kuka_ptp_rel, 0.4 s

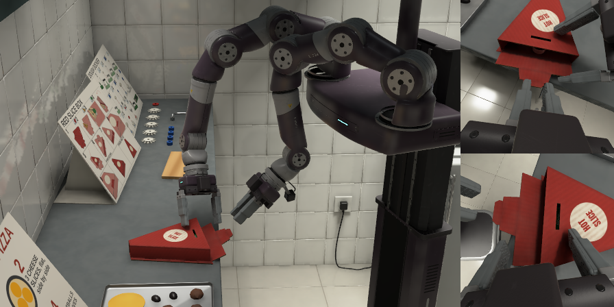R joints 4 74 23 72 -102 -36 -1, 474 -91 948, 9 57 -82, 97 15 21, 90. L joints -52 67 31 95 40 -55 12, 386 -38 975, 71 -5 -70, -8 -100 0, 20. Torso joints 974. Base. Camera 918 1355 1824, -31 -86 -41, -94 34 0

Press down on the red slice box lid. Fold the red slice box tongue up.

R: PTP_REL {A1 -2.31, A2 -4.19, A3 6.26, A4 1.52, A5 17.53, A6 2.75, A7 -5.00}
R: GRIP(89.7)
L: PTP_REL {A1 -0.38, A2 8.38, A3 -0.42, A4 -7.67, A5 -0.05, A6 -0.17, A7 0.29}
L: GRIP(0.2)
